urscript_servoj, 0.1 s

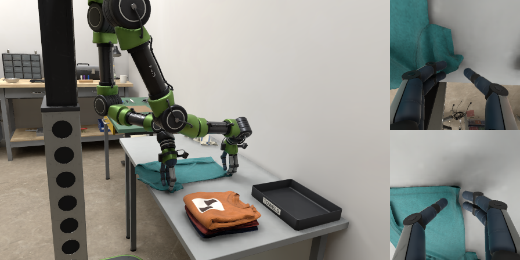R joints -7 18 65 43 -81 90, 568 -82 836, 0 5 -100, 1 -100 -5, 27, tips 0 -23 145, 12 22 146, -12 22 147. L joints -59 -6 96 25 -54 141, 257 -151 839, 0 -4 -100, 1 -100 4, 32, tips 0 25 146, 12 -24 147, -12 -24 147. Torso joints 733. Base. Camera -106 -1180 1372, 40 88 -27, 92 -40 5
servoj([-0.1188, 0.3225, 1.1396, 0.7488, -1.4144, 1.5794]) # right
rq_move(200) # right
set_thumb([0.000, -0.023, 0.145]) # right
set_index([0.012, 0.022, 0.146]) # right
set_middle([-0.012, 0.022, 0.147]) # right
servoj([-1.0338, -0.1060, 1.6759, 0.4291, -0.9500, 2.4692]) # left
rq_move(190) # left
set_thumb([0.000, 0.025, 0.146]) # left
set_index([0.012, -0.024, 0.147]) # left
set_middle([-0.012, -0.024, 0.147]) # left
set_torso([0.733])
set_base([0.000, 0.000, 0.0000])

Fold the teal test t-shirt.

servoj([-0.1183, 0.3334, 1.0889, 0.7536, -1.3849, 1.5507]) # right
rq_move(199) # right
servoj([-1.0399, -0.0964, 1.6241, 0.4385, -0.9082, 2.4535]) # left
rq_move(187) # left
set_thumb([0.000, 0.026, 0.146]) # left
set_middle([-0.012, -0.025, 0.147]) # left
set_base([0.000, 0.000, 0.0002])
